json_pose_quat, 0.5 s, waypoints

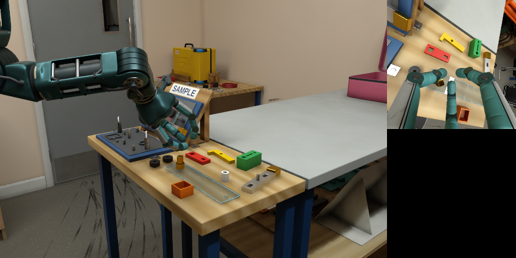R 425 -61 932, 63 -9 -77, -3 -100 9, 21, tips 0 -19 152, 16 9 152, -16 9 152. Base. Camera 22 -719 1192, 52 80 -29, 84 -55 -1
{"arm": {"position": [0.425, -0.061, 0.932], "rotation": [0.049, 0.942, 0.001, 0.333], "gripper": 0.021, "thumb": [0.000, -0.019, 0.152], "index": [0.016, 0.009, 0.152], "middle": [-0.016, 0.009, 0.152]}, "base": [0.000, 0.000, 0.000]}

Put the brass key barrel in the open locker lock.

{"arm": {"position": [0.418, -0.060, 0.921], "rotation": [0.015, 0.969, -0.219, 0.114], "gripper": 0.023, "thumb": [0.000, -0.020, 0.152], "index": [0.017, 0.010, 0.153], "middle": [-0.017, 0.010, 0.152]}}
